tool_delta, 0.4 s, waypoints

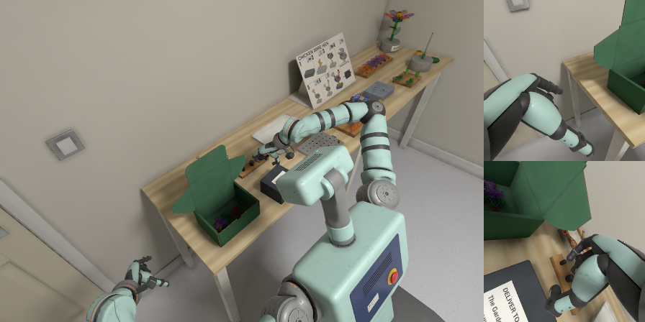R 37 767 740, -1 100 0, -96 -1 28, 29, tips 13 10 91, 13 68 92, 5 36 62. L -293 724 311, 42 82 38, 67 0 -74, 61, tips 13 11 103, 13 -89 104, 5 -37 63. Base. Camera 1698, -5 71 70, 100 8 0

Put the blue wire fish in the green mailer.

R356484519500499516501t500500500i500500500m500500500 L500500500500500500501t500500500i499500500m500500500 B500500500
